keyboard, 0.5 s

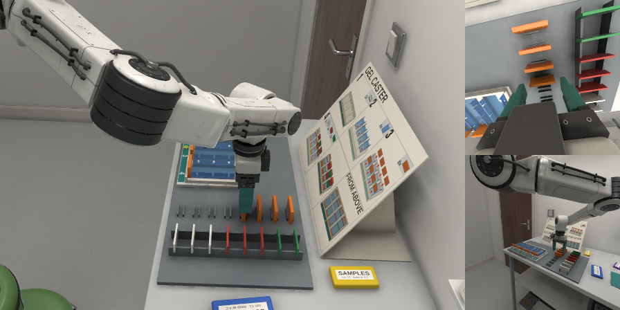R 57 642 778, 1 100 0, 0 0 -100, 70. Base. Camera 707, 3 57 82, 100 -5 0

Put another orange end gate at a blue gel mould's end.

> f15
